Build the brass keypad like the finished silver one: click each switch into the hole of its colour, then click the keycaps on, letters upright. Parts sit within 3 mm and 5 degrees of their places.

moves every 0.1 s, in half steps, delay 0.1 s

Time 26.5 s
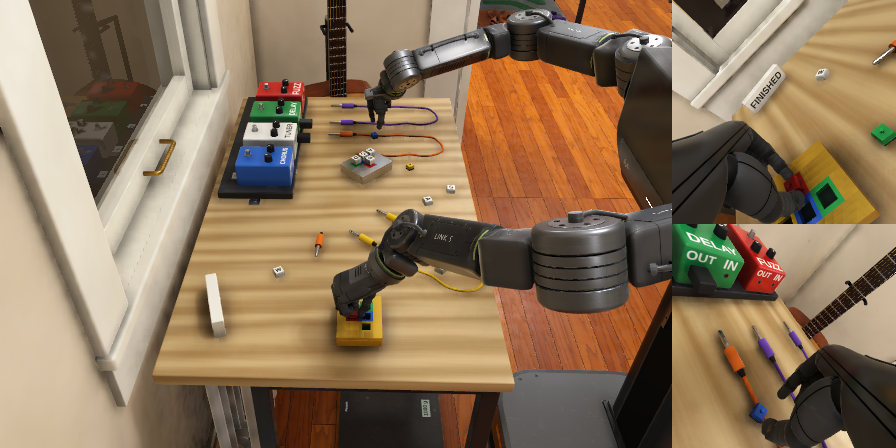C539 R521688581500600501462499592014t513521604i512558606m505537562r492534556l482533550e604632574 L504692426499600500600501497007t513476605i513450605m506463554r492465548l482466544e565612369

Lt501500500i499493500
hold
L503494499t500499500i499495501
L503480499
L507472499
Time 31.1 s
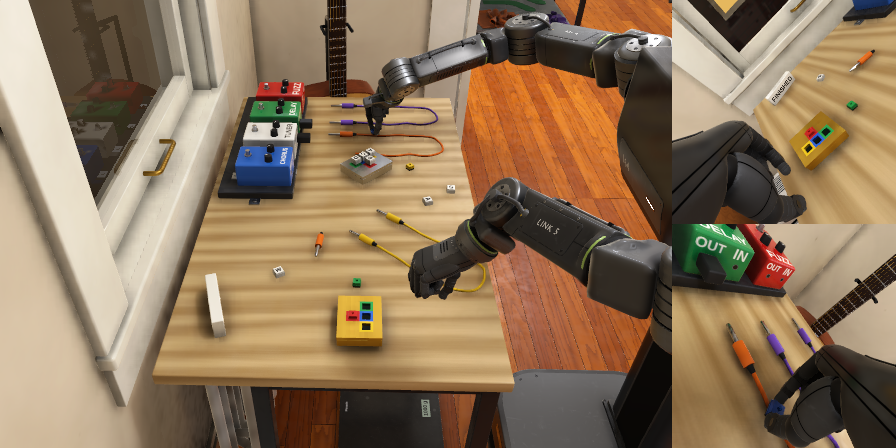C539 R519690580500600500456500590004t513526604i513549605m506537556r492533551l482533546e605632575 L535669414500600500600500492013t512479605i513443605m506463562r492466555l482467550e586602344

R500442394500438500500 L503500497500500500500
R499468366500432500500
R497484352500428500500
R498494346498428499500
R498498346498428499500e472504484
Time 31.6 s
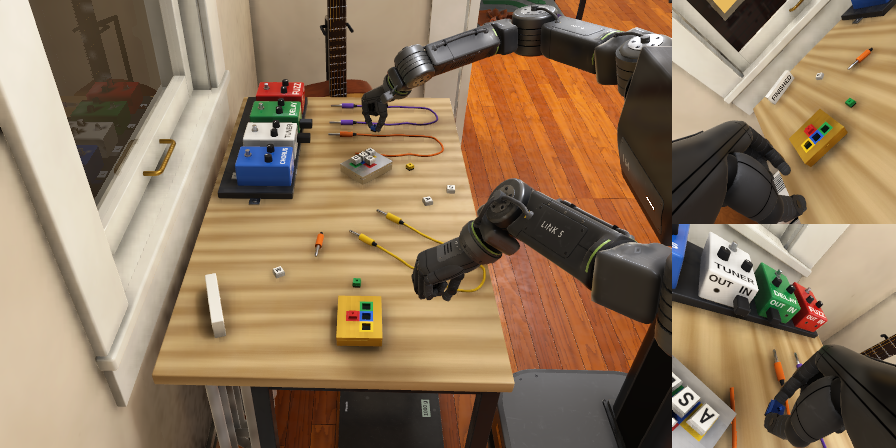C539 R518681561500600501425499567004t513526604i513549605m506537555r492533550l482533545e606630576 L536669413500600500600500492013t512479605i513443605m506463562r492466555l482467550e586602344

R498500346498428499500
R498500346500428500500
R499502344500426500500
R499502344498428499500
R499502344498428499500e442510457
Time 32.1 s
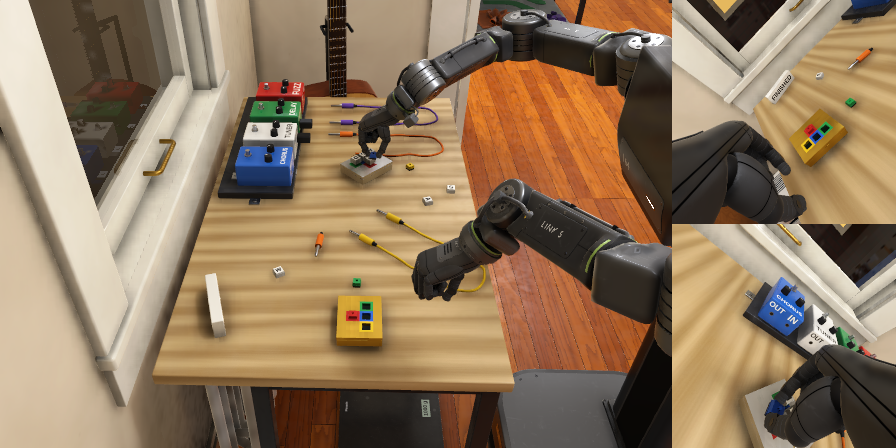C539 R516681528500600502402500517004t513526604i513549605m506537555r492533550l482533545e597632571 L536669413500600500600500492013t512479605i513443605m506463562r492466555l482467550e586602344

R498500346498428499500
R500500347498428499500
R500498347498428499500
R500500347498428499500
R498500346498428499500e432504423
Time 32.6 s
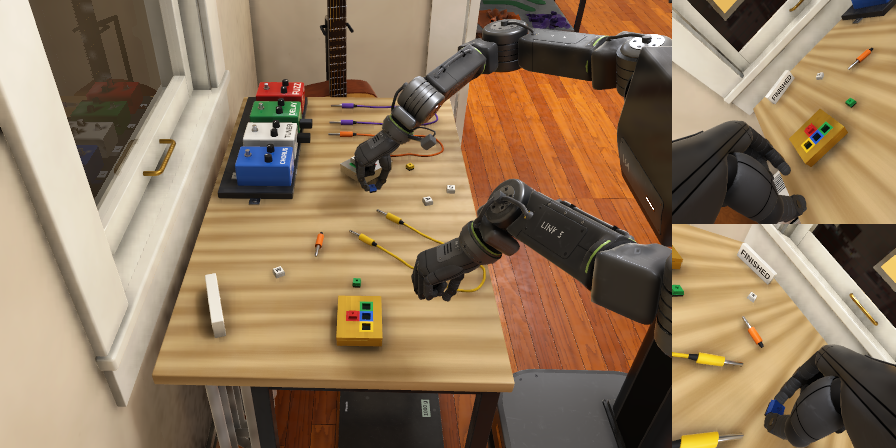C539 R515682497500600501405501468004t513526604i513549605m506537555r492533550l482533545e584634560 L536669413500600500600500492013t512479605i513443605m506463562r492466555l482467550e586602344

R497500348498428499500
R497500348497428501500
R497498348497428501500
R500498347499428502500
R500498347500428500500
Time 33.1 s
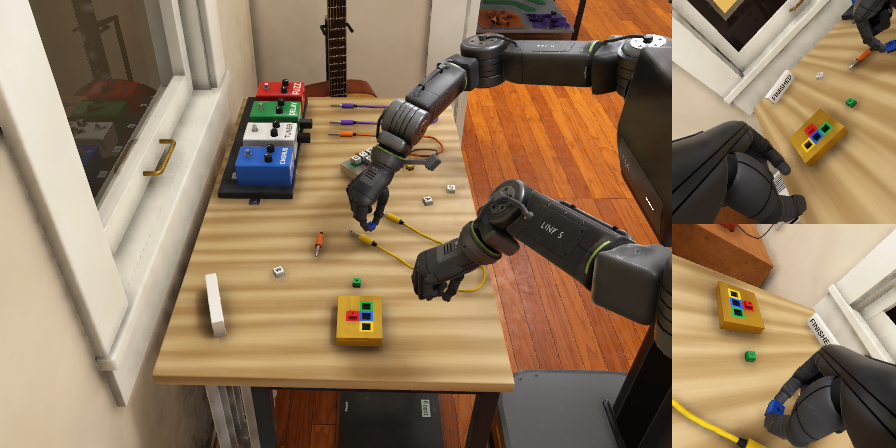C539 R513682469500600501429501430004t513526604i513549605m506537555r492533550l482533545e573635546 L536669413500600500600500492013t512479605i513443605m506463562r492466555l482467550e586602343

R500500347500430500500
R497500348498430499500
R497502352497430501500
R499510370497436501500
R502522395497446501500e500498351
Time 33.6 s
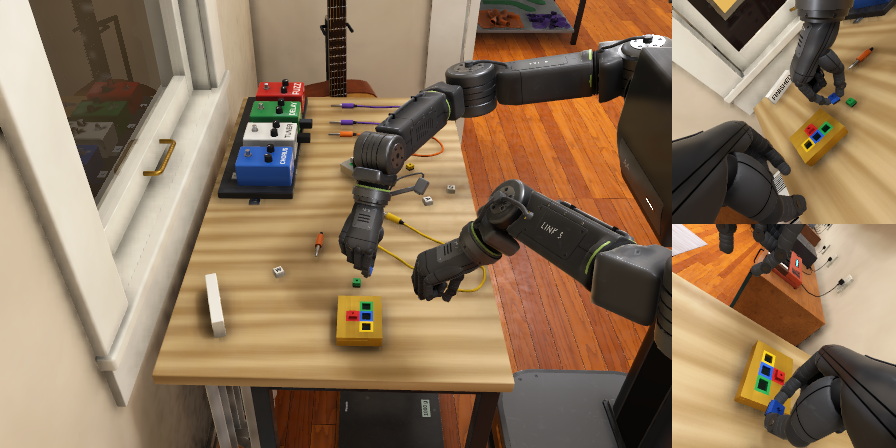C539 R511682439501600501471502404004t513526604i513549605m506537555r492533550l482533545e563637518 L536669413500600500600500492013t512479605i513443605m506463562r492466555l482467550e586602343

R505532435498462499500e505494392
R505536467499478502500
R503526493499490502500
R502514501
hold
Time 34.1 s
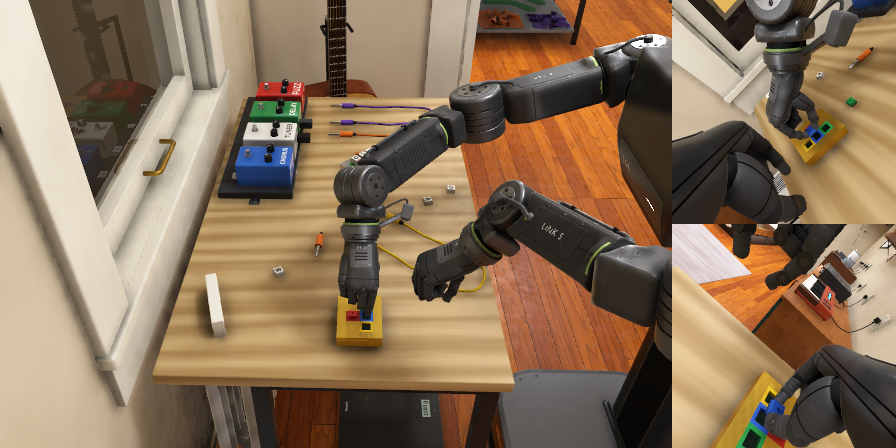C539 R510688425500600501497501400004t513526604i513549605m506537555r492533550l482533545e563637498 L536669413500600500600500492013t512479605i513443605m506463562r492466555l482467550e586602344

hold
hold
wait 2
R505500504 L502498505
R506500507
L502500505
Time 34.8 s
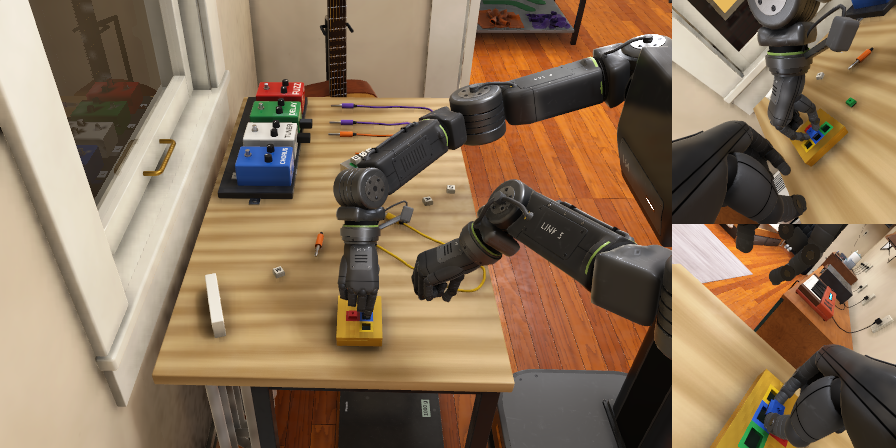C539 R511689425500600501498501400004t513526604i513549605m506537555r492533550l482533545e563637498 L536669413500600500600500492013t512479605i513443605m506463562r492466555l482467550e586602344

R504498506
hold
L501498503
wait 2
R502500501500502500500
R500504500500504500500
R501508498
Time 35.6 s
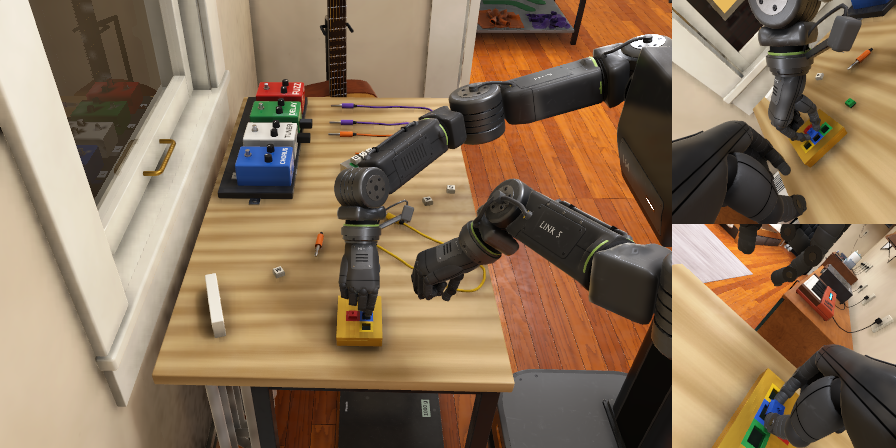C539 R511689425500600501497501400004t513526604i513549605m506537555r492533550l482533545e563637498 L535669414500600500600500492013t512479605i513443605m506463562r492466555l482467550e586602344

R503510499500504500500
R502510501
R503508503
R503508503
R503506503
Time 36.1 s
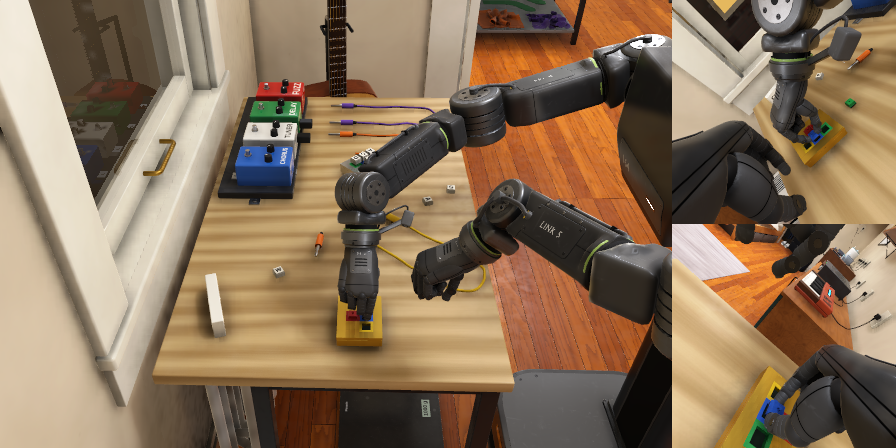C539 R510691425500600501495501400004t513526604i513549605m506537555r492533550l482533545e563639498 L535669414500600500600500492013t512479605i513443605m506463562r492466555l482467550e586602344

hold
R502502501
hold
hold
Rt500507498i501495499m500500499r500501499l500501500
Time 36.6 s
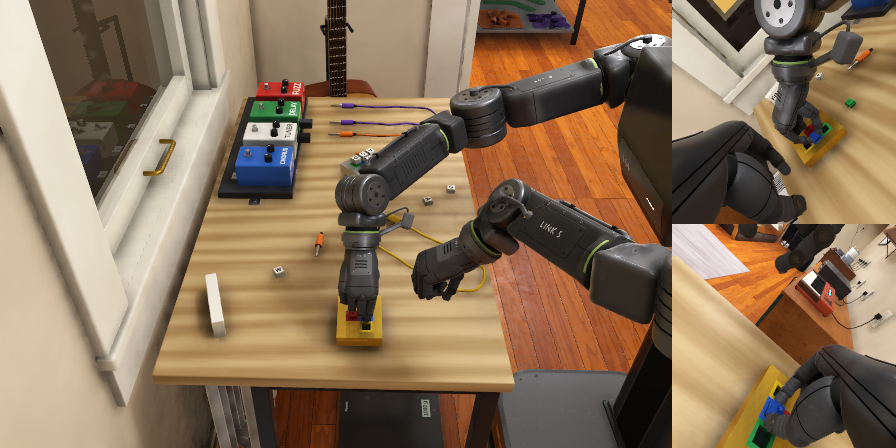C539 R510692425500600501495501400004t513526604i513548605m506537555r492533550l482533545e564639497 L536669414500600500600500492013t512479605i513443605m506463562r492466555l482467550e586602344

hold
Rt499505499i500497499
Rt500501500i500499500r500499500l500499500
Rt501500500i500501500m500500501r500499501
Rt501499500i500502500
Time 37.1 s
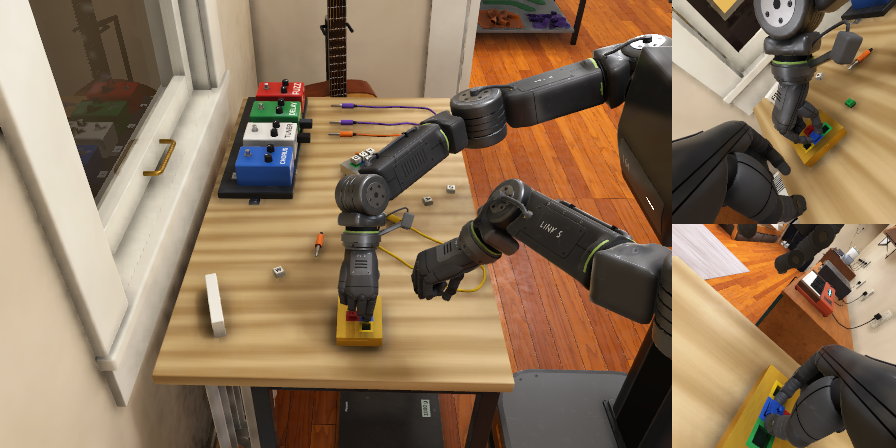C539 R510692425500600501495501400005t512525604i513548605m506537555r492533549l482533545e564639497 L536669414500600500600500492013t512479605i513443605m506463562r492466555l482467550e586602344

Rt501498500i500503500
Rt500499500
Ri499503500
hold
R503496503
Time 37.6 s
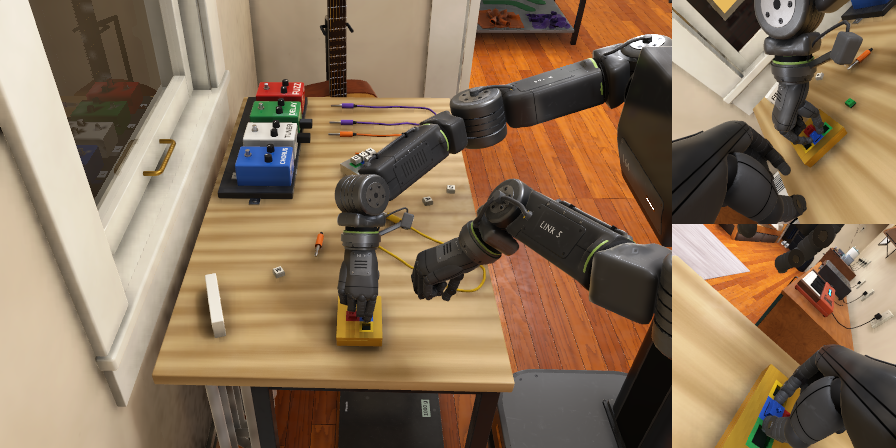C539 R510692425500600501495501400008t513523604i514549604m506537556r492533550l482532545e564639497 L536669414500600500600500492013t512479605i513443605m506463562r492466555l482467550e586602344

R503486503i499503501
R502474505i499503501
R502472512t500501500i500503501m500500502r500500501l500500501
R502476520m500499503r500500503l500500502
R502486527i500502500m500499504l501500503
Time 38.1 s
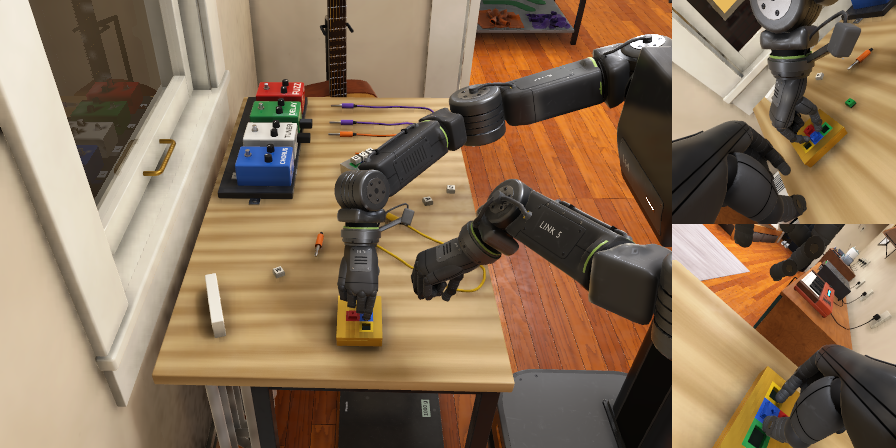C539 R510689426500600501495501400009t513524604i513553605m506537556r492533550l482532545e563638499 L535669414500600500600500492013t512479605i513443605m506463562r492466555l482467550e586602344

R502494527t499500500m500499503
R502500520m500499503r500500502l500501503
R504504512m500500502l500500503
R501508507l500500502
R500512504m499501501r500500501
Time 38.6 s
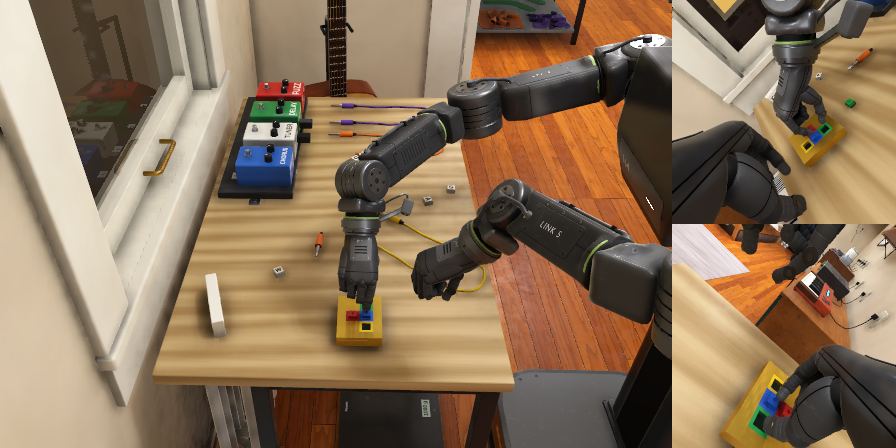C539 R510688429500600501495501400009t512524604i513555605m506536561r492533554l482533549e563638503 L535669414500600500600500492013t512479605i513443605m506463562r492466555l482467550e586602344

R500516504
R500520506m500501501r500501501
R497524507
R497524507i499502501
R497524507
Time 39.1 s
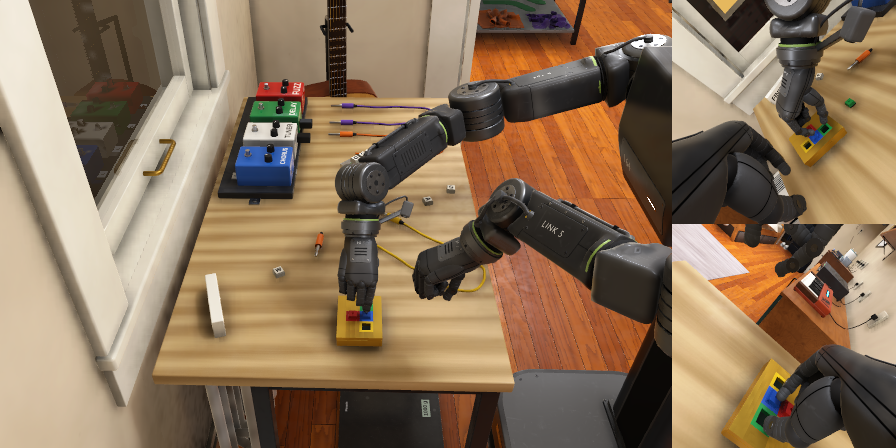C539 R510689429500600500495500400009t512524604i513554605m505537562r492533555l482533550e563639502 L536669414500600500600500492013t512479605i513443605m506463562r492466555l482467550e586602344

hold
hold
R496520509t500498500i499504502
R498506510504502500500t500497500i499506502
R499486513504504500500i499507502
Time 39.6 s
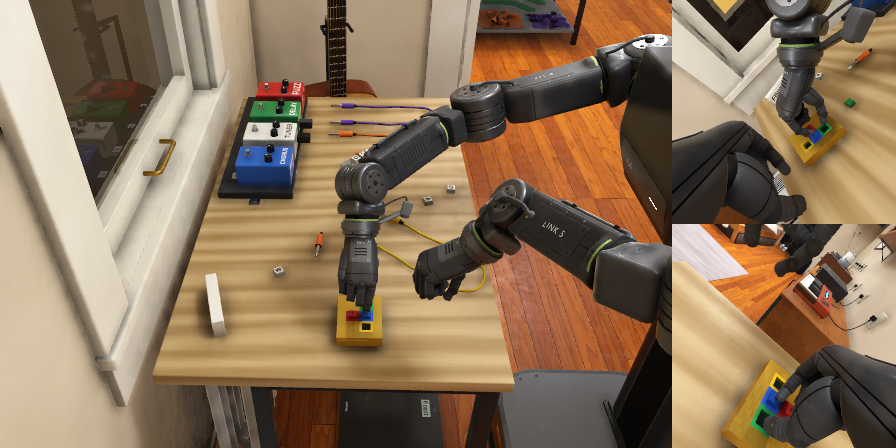C539 R510689429500600499495499400010t512523604i513554605m506537562r492534555l482533550e563639502 L536669414500600500600500492013t512479605i513443605m506463562r492466555l482467550e585602344

R501464529504510500500i499507501e493472545
R509444551502518501500 L498498504
R524446585502524501500i500500499 L495500513
R534464618500528500500i500497499 L486504529
R537484638500530500500 L470512546
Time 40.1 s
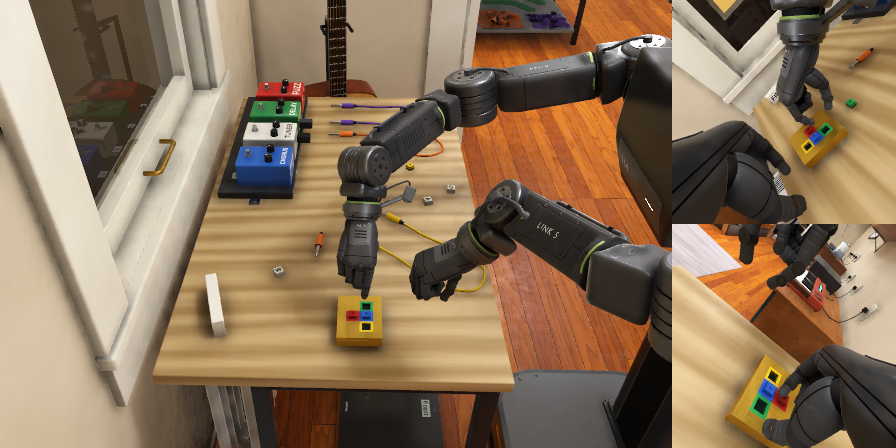C539 R512682438500600501485501401015t512521604i512560606m506537562r492534555l482533550e563634520 L535669414500600500600500492013t512479605i513443605m506463562r492466555l482467550e584602345

R535494648500530500500i500498500e542490653 L454520561
R534498650501530498500e552486644 L441526575
R537498649501530498500 L432528587
R537498649499530497500 L429530594e423510605
R537498649498530499500 L428532598
